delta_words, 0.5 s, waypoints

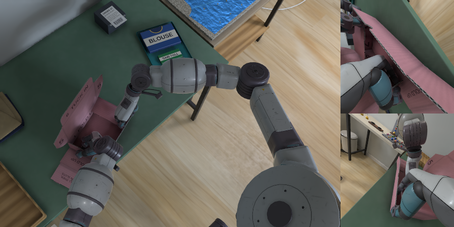R -28 1447 584, 2 100 3, -63 4 -78, 25, tips 19 23 153, 25 82 153, 9 54 85. L -229 1493 455, -79 59 -15, -17 -46 -87, 1, tips 23 -37 136, 29 -60 131, 9 -56 79. Base. Camera 1509, 11 91 39, 99 -11 0

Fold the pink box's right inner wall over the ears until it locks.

R right 2 down 5 away 10 tipnear 7 cw 1 tipleft 5 close 25t504521497i500490498m500500499 L right 2 down 15 near 1 tipnear 2 cw 1 close 1t502484493i500502501m500500500 B500500500
